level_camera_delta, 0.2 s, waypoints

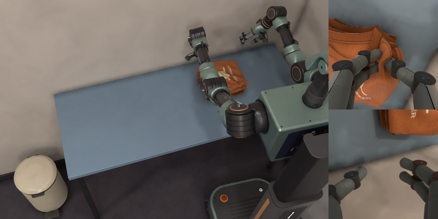R 449 1428 1368, -38 92 11, -90 -35 -27, 49, tips 0 -34 146, 12 33 147, -12 33 147. L 214 1512 1262, 20 98 -2, -36 9 93, 1, tips 0 9 145, 12 -9 147, -12 -10 148. Base. Camera 1616, 1 84 55, 100 -1 0

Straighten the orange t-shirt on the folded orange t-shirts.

R500500499500500500501t500500500i500500500m500500500 L498502502500500500499t500476486i500521490m500522489 B500500500
